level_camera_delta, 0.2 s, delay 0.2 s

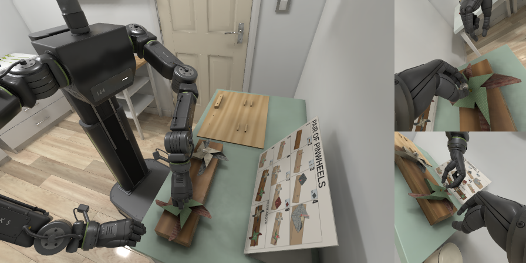R -208 570 196, 36 93 10, 91 -38 15, 8, tips 12 25 104, 13 54 105, 5 37 62, -8 34 56, -18 33 50. L -93 571 292, 0 100 0, -2 0 100, 11, tips 13 -25 104, 20 -49 105, 5 -48 105, -9 -36 47, -18 -35 43. Base. Camera 1438, -4 67 74, 100 6 0

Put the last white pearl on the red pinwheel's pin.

R501500499504505500501t500500500i500500500m500500499r500500500l500500500 L501501501500500500489t500494499i499504499m500502499r500500501l501500501 B500500500
